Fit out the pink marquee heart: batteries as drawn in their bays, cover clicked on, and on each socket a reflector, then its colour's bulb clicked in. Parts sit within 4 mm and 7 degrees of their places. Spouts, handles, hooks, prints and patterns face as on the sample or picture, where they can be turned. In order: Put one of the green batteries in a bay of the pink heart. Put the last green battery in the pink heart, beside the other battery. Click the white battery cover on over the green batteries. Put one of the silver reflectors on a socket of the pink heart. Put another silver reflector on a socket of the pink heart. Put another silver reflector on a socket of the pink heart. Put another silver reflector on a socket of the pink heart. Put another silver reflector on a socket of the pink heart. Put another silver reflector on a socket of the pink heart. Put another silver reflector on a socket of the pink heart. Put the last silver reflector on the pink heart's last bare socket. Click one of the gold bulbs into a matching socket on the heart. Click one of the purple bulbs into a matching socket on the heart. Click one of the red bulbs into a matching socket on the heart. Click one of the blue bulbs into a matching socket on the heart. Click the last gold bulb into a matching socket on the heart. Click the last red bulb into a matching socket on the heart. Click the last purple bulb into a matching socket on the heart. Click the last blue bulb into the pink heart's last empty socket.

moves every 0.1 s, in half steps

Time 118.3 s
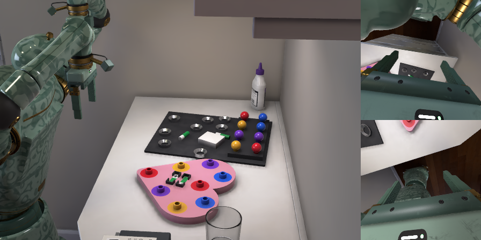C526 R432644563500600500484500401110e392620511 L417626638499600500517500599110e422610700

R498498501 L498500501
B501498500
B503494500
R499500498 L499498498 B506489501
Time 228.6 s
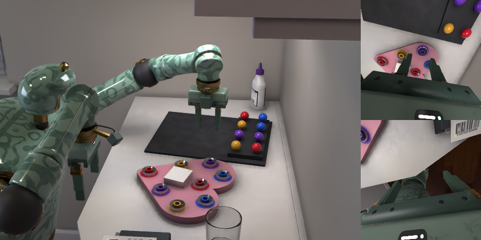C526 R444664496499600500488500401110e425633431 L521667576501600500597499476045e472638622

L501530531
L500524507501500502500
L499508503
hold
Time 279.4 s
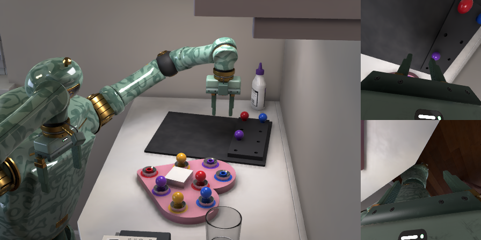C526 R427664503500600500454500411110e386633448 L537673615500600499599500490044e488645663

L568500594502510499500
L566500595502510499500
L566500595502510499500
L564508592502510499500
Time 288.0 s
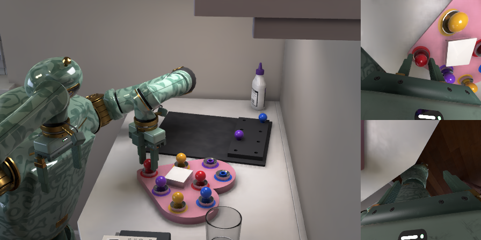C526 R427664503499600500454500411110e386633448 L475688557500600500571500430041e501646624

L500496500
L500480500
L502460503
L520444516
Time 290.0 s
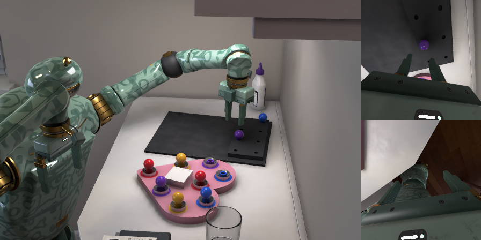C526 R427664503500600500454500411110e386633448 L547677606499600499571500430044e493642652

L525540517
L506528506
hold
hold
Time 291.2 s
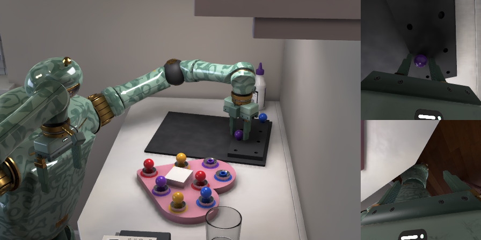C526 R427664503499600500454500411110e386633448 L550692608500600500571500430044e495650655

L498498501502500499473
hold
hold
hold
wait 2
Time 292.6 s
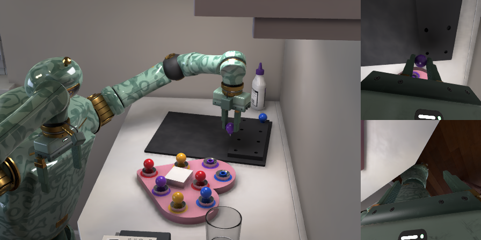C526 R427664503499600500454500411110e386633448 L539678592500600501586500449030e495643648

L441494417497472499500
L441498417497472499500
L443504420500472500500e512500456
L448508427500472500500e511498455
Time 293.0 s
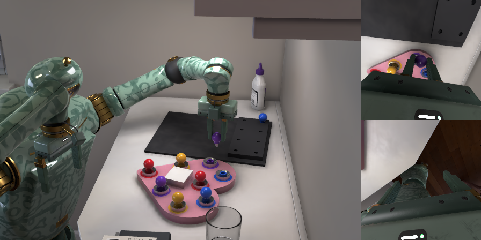C526 R427664503499600500454500411110e386633448 L526678575501600501595500468030e498643639

L466518451
L484528479498494501500
L498522497
L500508500
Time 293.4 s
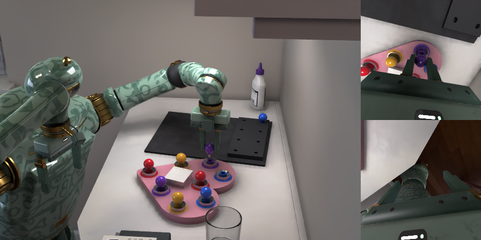C526 R427664503499600500454500411110e386633448 L522682569500600501597500475030e500645636

hold
hold
L502506503499500498500
L504516502
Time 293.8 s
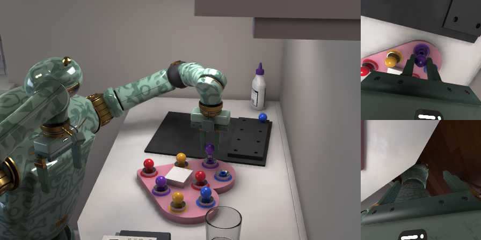C526 R427664503499600500454500411110e386632448 L522683568500600500597500475030e500645636

L502522503
L501526502
L498528501
L496528500
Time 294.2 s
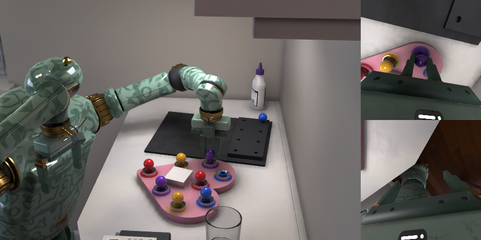C526 R427664503499600500454500411110e386633448 L522688569500600500597500475030e501649637

L495526503
L495536503
L495538503
L495534503
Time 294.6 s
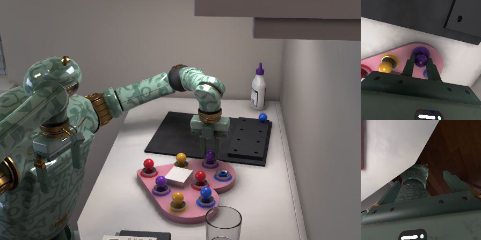C526 R426664503500600500454500411110e386632448 L522689569502600499597497475030e501650638

L497522502
L498510501
L498502501
L498494501
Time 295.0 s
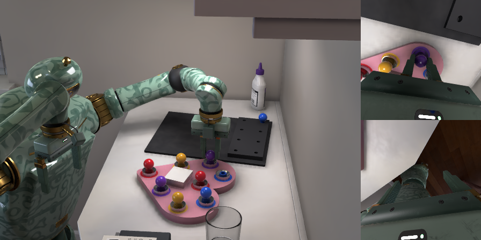C526 R427664503499600500454500411110e386633448 L522689569501600499597499475030e501649637

hold
L498492501
hold
hold
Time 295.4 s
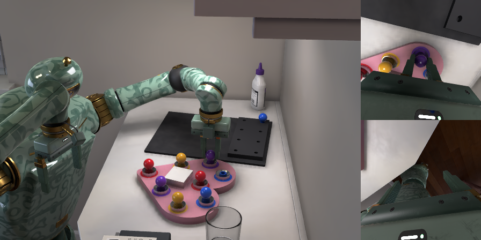C526 R427664503499600500454500411110e386632448 L522688569501600500597499475030e501649637

hold
L498498501
L498500501
L498500501
L498498501501500502512
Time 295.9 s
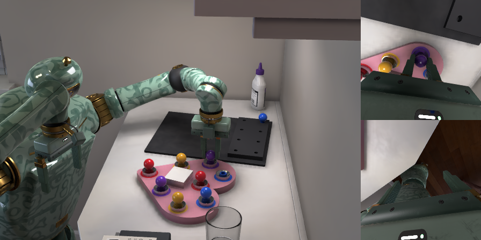C526 R427664503499600500454500411110e386632448 L523689569501600499597499475030e501649637

hold
hold
L498500501
L498498501
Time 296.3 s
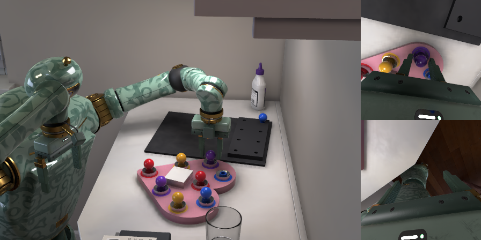C526 R427664503499600500454500411110e386632448 L522688569500600500597500475042e501649637

L498482501
L498460501
L502432506496500500500
L511416517491498501500
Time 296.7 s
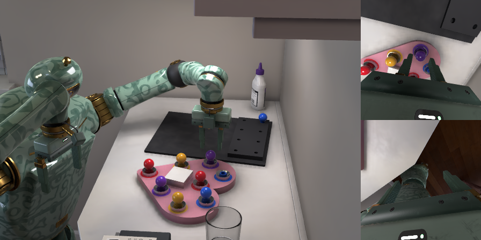C526 R427664503499600500454500411110e386632448 L523678570500600498597500475042e499645637

L528426544489486502500
L544450567489472502500
L556476583489464502500
L561492587488464500500
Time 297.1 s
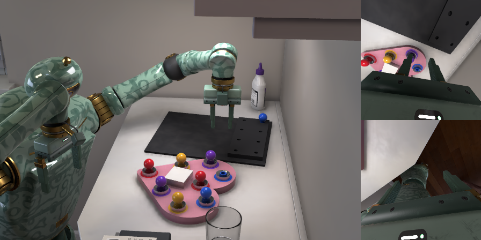C526 R427664503499600500454500411110e386633448 L533669584499599490600500495042e496641644

L560500590490464499500
L560500590490464499503
L562498588489464498500
L563498590491464497500
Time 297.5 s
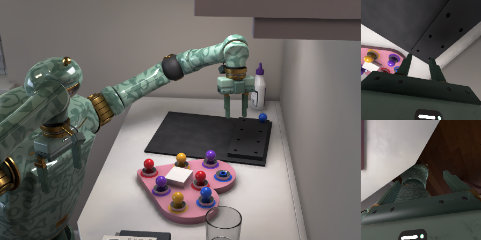C526 R427664503499600500454500411110e386633448 L547669602504598482598500521045e494645654

L563500590491464497500
L563500590491464497500
L563498590491464494500
L563498590491464494500
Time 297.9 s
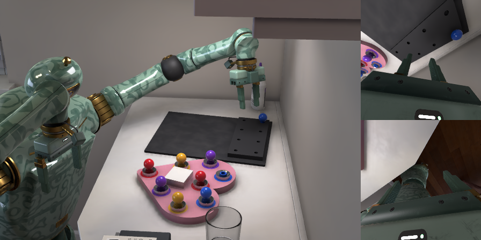C526 R427664503500600500454500411110e386633448 L560669621512597477589500546045e492647658

L563498590491466494500
L563504586493466493500
L554528577498464494500
L544552560501466497500
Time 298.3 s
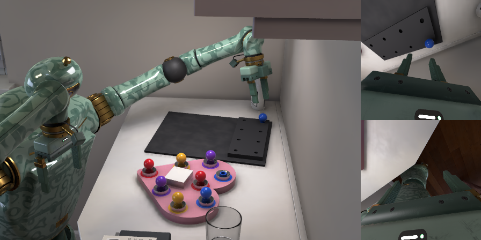C526 R427664503500600500454500411110e386632448 L571671637520595476577501564045e494648656

L526560536502478499500
L510550512
L501528502
hold
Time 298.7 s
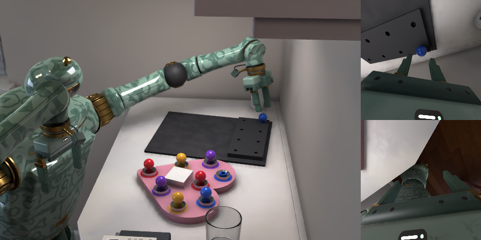C526 R427664503499600500454500411110e386633448 L575682641522595478570500571045e494654658

hold
L497498499
hold
hold
L499522498
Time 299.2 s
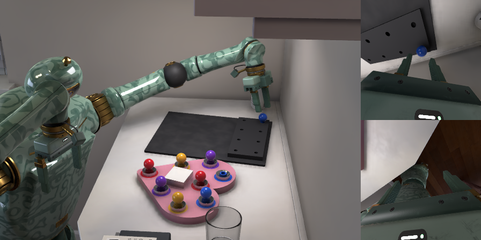C526 R427664503499600500454500411110e386632448 L575682641522595478570500571045e494654659

L499546498
L498548501
L498530501
L497512499
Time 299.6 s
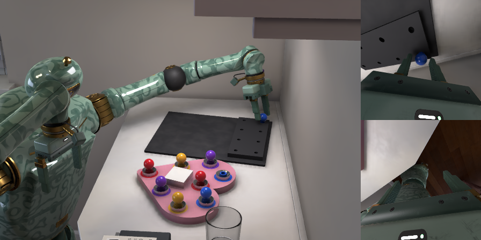C526 R427664503499600500454500411110e386633448 L575690641522595478570500571045e493659662

hold
hold
L498498501500500500473
hold
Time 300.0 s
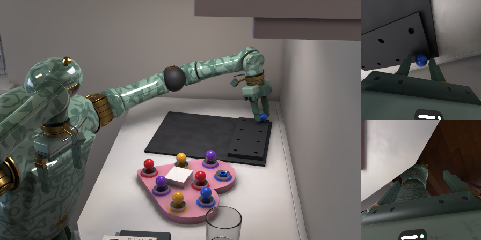C526 R427664503499600500454500411110e386632448 L575691641522595478570500571031e493659663

hold
hold
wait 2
L500482500
L497462495500502500500
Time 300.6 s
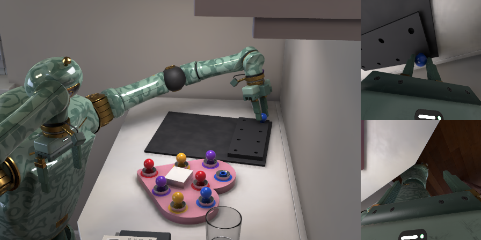C526 R427664503499600500454500411110e386633448 L575690641522595478570500571029e493659662

L487444473500512500500
L473438448500524500500
L463450421500532500500
L456468410500532500500
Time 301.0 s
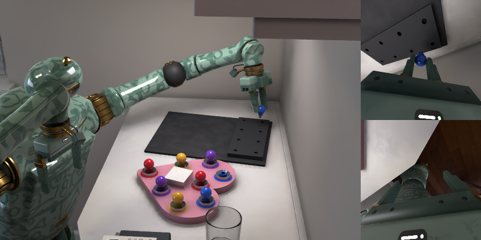C526 R427664503499600500454500411110e386632448 L570679631519595476580500561029e494653660

L453484402500532500500
L452492400498532501500
L451498398498532501500
L451498398498532501500
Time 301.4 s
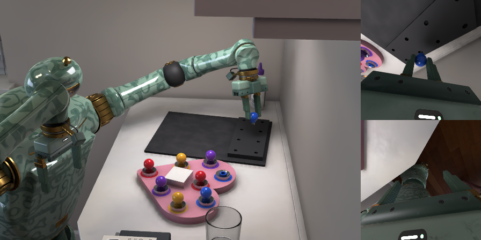C526 R427664503499600500454500411110e386632448 L560676610513595472591499541029e494653658

L452498400498532501500e513492475
L452498400500532500500
L452500400500532500500
L452500400500532500500
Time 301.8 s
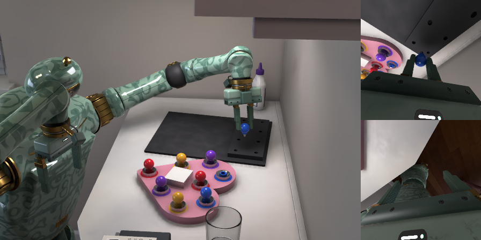C526 R427664503499600500454500411110e386633448 L550676589506595470598499519029e497652652

L452498400498532501500
L452498400498532501500
L453498402500532500500
L453498402500532500500
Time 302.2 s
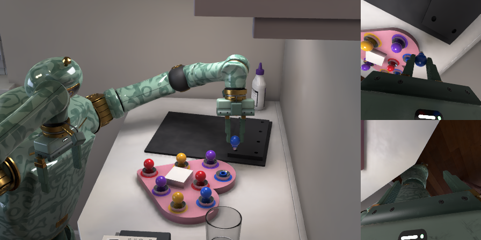C526 R427664503499600500454500411110e386633448 L540677568499595470600500495029e501651641

L454500403500532500500
L457506411500530500500
L471518440497518499500
L487528473497506499500
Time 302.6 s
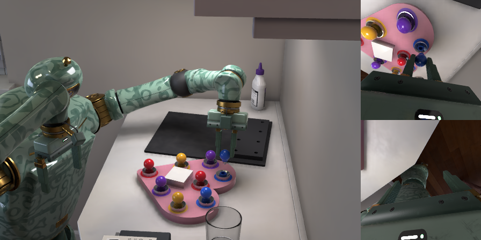C526 R427664503499600500454500411110e386632448 L531678551493595470597500476029e503650628

L497522495
hold
L498498501500500500500
L498498501
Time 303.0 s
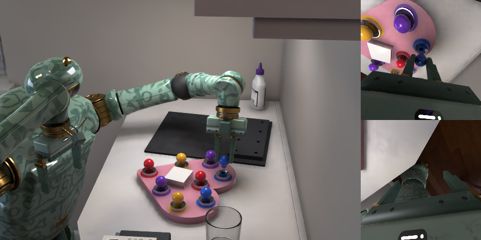C526 R427664503499600500454500411110e386633448 L531681550493595470597500475029e503652628

L498500501
L498506501
L497514502
L497520502
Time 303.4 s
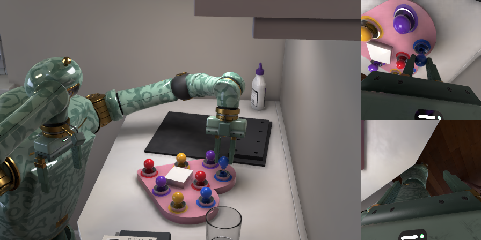C526 R427664503499600500454500411110e386633448 L531683550493595470597500475029e503653629

L498524501
L498518501
L498512501
hold
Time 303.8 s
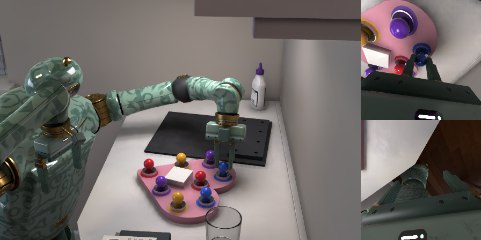C526 R427664503499600500454500411110e386633448 L530687550493595470597500475029e504656630

hold
hold
L498508501
L497516502
L495528503503500501500
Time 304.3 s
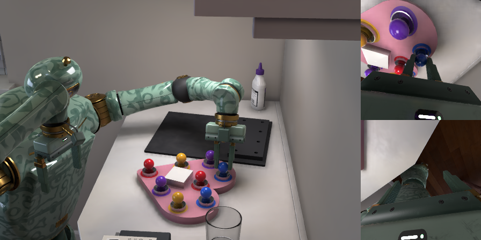C526 R426664503500600500454500411110e386632448 L530687550493595469597499476029e504656631

L492536503
L492538503
L494536502
L496524500
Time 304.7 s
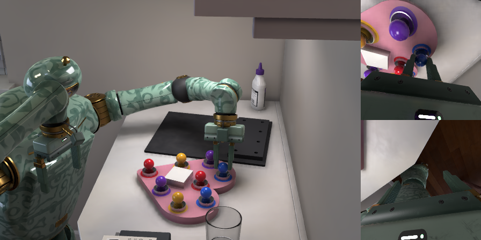C526 R426664503500600500454500411110e386633448 L531688550495594468597497476029e504657632

L497510499
L497500499
L497494499
L497492499
